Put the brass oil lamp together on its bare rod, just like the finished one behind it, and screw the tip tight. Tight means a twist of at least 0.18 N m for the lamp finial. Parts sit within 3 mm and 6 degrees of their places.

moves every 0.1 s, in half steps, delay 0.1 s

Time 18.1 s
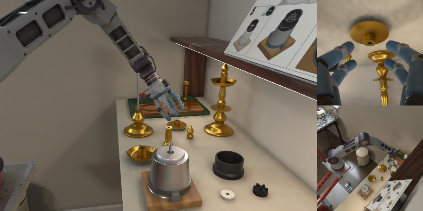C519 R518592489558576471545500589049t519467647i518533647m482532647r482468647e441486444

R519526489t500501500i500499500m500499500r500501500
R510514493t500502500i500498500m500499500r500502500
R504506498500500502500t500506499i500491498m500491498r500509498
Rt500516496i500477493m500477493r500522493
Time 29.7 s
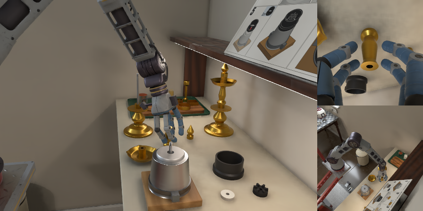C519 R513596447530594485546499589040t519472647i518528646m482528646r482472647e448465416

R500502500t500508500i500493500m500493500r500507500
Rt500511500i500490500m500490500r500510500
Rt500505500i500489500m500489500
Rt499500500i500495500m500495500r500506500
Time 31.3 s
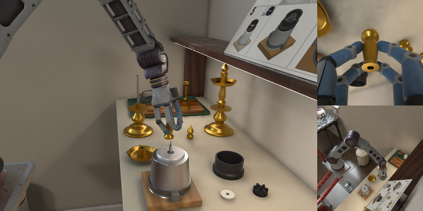C519 R513588447530594485546499589021t519482647i518519647m482506642r482495642e445461413

R487460513
R481438517
R477424521
R473412525
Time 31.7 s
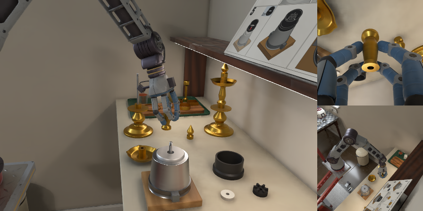C519 R510578450531594485545499589021t519482647i518519647m482506642r482495642e440458411

R471410528
R471410528
R469410528
R470410530
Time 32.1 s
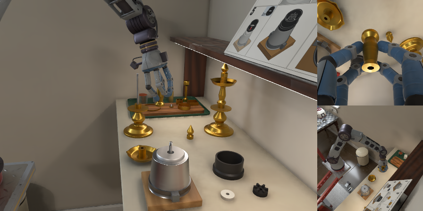C519 R504559456531594485545499589021t519482647i518519647m482506642r482495642e431451407

R466412534
R460420538
R454428545
R451448551
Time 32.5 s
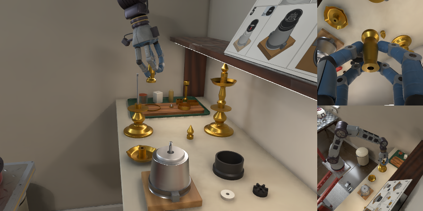C519 R495541464530594485545499589020t519482647i518519647m482506642r482495642e422446404

R449470551
R458492540
R471504528
R485506513500500502500
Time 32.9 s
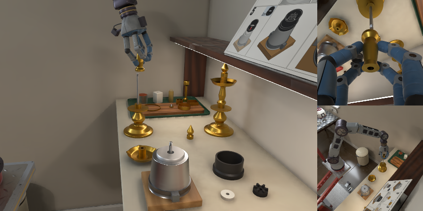C519 R485535473530594485545500589020t519483647i518519647m482506642r482495642e418446407

hold
R500498500
hold
hold
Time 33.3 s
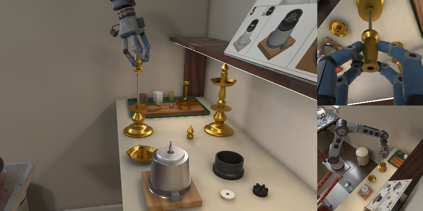C519 R484536474530594485545500589020t519483647i518519647m482506642r482495642e418446408

R500504502
R498508502
R498510502
R500508500
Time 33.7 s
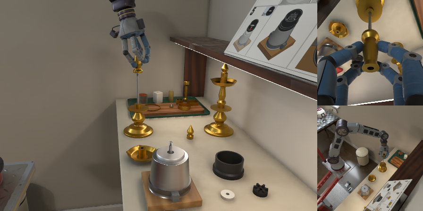C519 R484537474530594485545500589020t519483647i518519647m482506642r482495642e418446408

R500510500
R500510500
hold
hold
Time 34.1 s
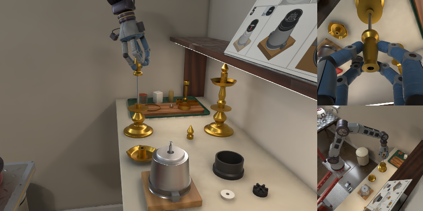C519 R484540474530594485545500589020t519483647i518519647m482506642r482495642e418447409

hold
R500518500
R500538500
R500558500
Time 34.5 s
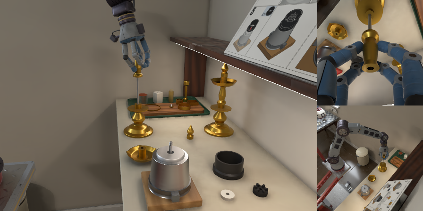C519 R484544474530594485545500589020t519483647i518519647m482506642r482495642e419448410

R498570498
R498576500
R500572500
R500556500
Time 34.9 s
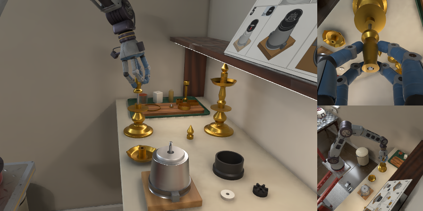C519 R484558474530594485545500589020t519483647i518519647m482506642r482495642e421450414

R500540500
R498528500
R500520500
R500508500
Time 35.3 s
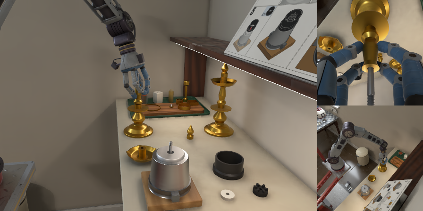C519 R484566474530594485545500589020t519483647i518519647m482506642r482495642e424453418

hold
hold
hold
R500500500t500509497i499487496m500494498r500506498
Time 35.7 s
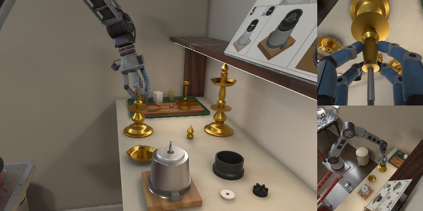C519 R484567474530594485545500589020t519483647i518519647m482506642r482495642e424454418

Rt500499500i500499500m500499500r500501500
Ri500501500m500501500r500499500
hold
Rt500500499i500500499m500501499r500499499
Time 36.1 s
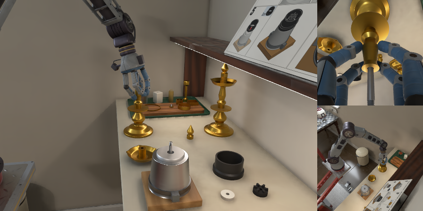C519 R484567474530594485545500589024t519481647i518521647m482507643r482493643e424454418

Rt500499500i500501500
Rt500495500i500504500m500505501r500495501
Rt500491500i500509500m500514503r500486503
R496488502t500490500i500511500m500519503r500481504
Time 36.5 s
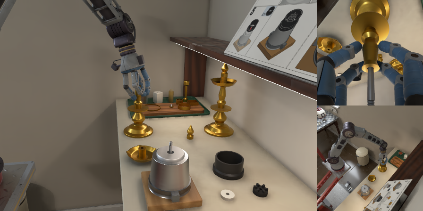C519 R484567474530594485545500589029t519478647i518523647m482510643r482491643e424454418

R490470505t500493500m500517503r500482503
R482444509i500503500m500511502r500488502
R479424511m500506501
R496420500500504500500
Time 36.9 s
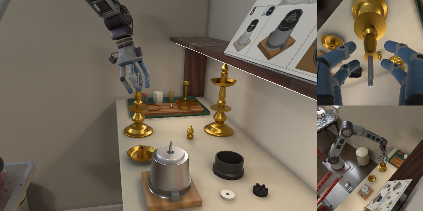C519 R481558476530594485545500589047t519469647i518532647m482528647r482471646e422451416

R527428483500508500500m500502500r500498500
R554452463500514500500
R573480448500516500500
R575506436498518500500
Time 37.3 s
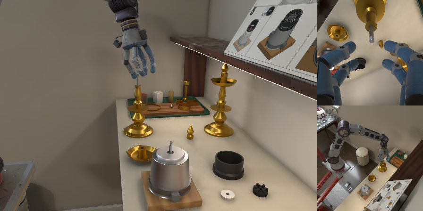C519 R488545471529594484552499586046t519469647i518531647m482531647r482469647e420448410

R566524426498518500500
R544542424500518498500
R522554423500518498500
R496564426500516500500
